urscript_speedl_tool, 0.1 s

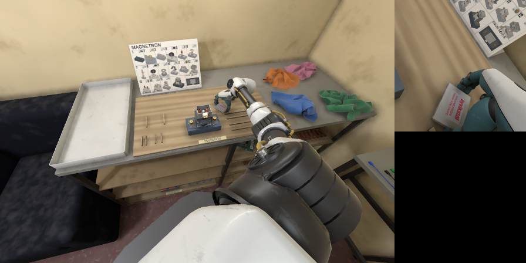R 153 650 676, 0 100 1, -70 -1 72, 70, tips 15 6 124, 24 91 126, 6 91 125, -10 40 65, -22 39 59. Base. Head -41 53. Camera 677, 0 80 60, 100 0 0

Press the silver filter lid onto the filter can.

speedl(in_tool([0.000, 0.000, 0.000, 0.00, 0.00, 0.00]), a=5)
rq_move(114)
set_thumb([0.000, 0.000, 0.000])
set_index([0.000, 0.000, 0.000])
set_middle([0.000, -0.007, -0.010])
set_ring([0.000, 0.000, -0.010])
set_little([0.000, 0.000, 0.000])
set_base([0.000, 0.000, 0.00])
set_head([0.00, 0.00])
